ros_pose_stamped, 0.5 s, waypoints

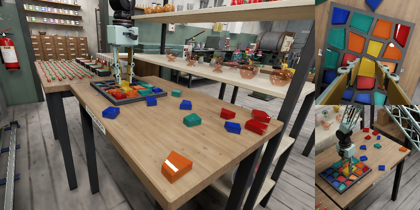R 751 110 865, 0 0 -100, -99 -10 0, 48. Camera 384 -637 1073, 57 72 -38, 80 -60 6
pose: {position: {x: 0.7514, y: 0.1100, z: 0.8653}, orientation: {x: 0.742, y: -0.670, z: 0.001, w: 0.001}}
gripper: {position: 0.0480}

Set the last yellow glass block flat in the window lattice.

pose: {position: {x: 0.7511, y: 0.1104, z: 0.8619}, orientation: {x: 0.745, y: -0.667, z: 0.001, w: 0.002}}
gripper: {position: 0.0385}
